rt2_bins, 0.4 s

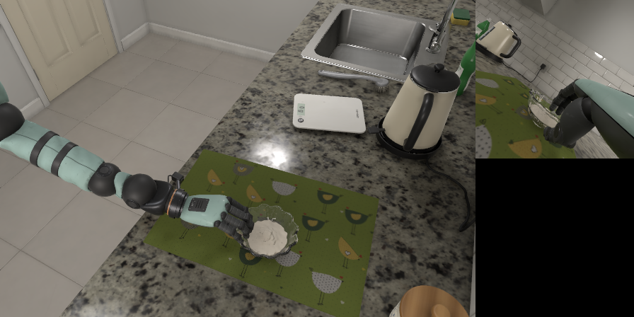R 492 116 48, 63 15 -77, 74 18 64, 32, tips 15 23 124, 23 70 126, 5 70 125, -13 70 122, -33 71 109. Base. Camera 691 -268 738, -32 60 -73, 89 46 -1

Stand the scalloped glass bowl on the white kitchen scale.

0 128 128 126 128 128 128 184 129 130 129 128 124 128 128 125 128 128 125 128 129 126 128 128 128 128
